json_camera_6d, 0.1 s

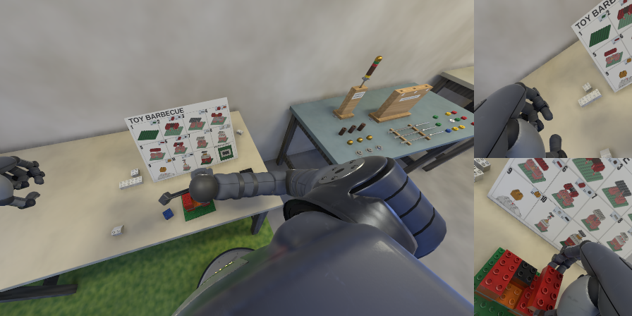R -136 119 611, 0 60 80, -35 -75 56, 58, tips 16 11 125, 24 83 125, 6 83 125, -10 43 56, -22 42 51. L -446 74 358, 0 60 80, 40 73 -55, 12, tips 18 -28 106, 17 -66 108, 6 -44 74, -10 -40 66, -22 -39 59. Base. Head -37 53. Camera 663, 0 -60 -80
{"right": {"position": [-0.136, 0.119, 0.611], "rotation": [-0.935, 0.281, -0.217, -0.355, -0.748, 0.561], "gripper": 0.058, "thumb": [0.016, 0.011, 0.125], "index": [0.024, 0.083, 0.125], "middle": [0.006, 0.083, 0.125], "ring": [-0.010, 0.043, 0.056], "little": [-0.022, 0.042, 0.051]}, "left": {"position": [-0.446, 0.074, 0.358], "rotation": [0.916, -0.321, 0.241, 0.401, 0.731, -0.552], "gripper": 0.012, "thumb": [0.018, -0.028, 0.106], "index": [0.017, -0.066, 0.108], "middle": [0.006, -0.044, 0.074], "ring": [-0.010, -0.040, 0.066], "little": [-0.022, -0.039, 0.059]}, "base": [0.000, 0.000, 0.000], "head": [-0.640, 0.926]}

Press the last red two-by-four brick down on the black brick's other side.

{"right": {"position": [-0.136, 0.119, 0.611], "rotation": [-0.935, 0.282, -0.215, -0.355, -0.747, 0.562], "gripper": 0.043, "thumb": [0.018, 0.044, 0.118], "index": [0.022, 0.065, 0.123], "middle": [0.006, 0.067, 0.121], "ring": [-0.010, 0.043, 0.056], "little": [-0.022, 0.042, 0.051]}, "left": {"position": [-0.446, 0.075, 0.358], "rotation": [0.916, -0.321, 0.241, 0.402, 0.731, -0.552], "gripper": 0.012, "thumb": [0.018, -0.029, 0.105], "index": [0.017, -0.066, 0.108], "middle": [0.006, -0.044, 0.074], "ring": [-0.010, -0.040, 0.066], "little": [-0.021, -0.039, 0.059]}, "base": [0.000, 0.000, 0.000], "head": [-0.638, 0.925]}
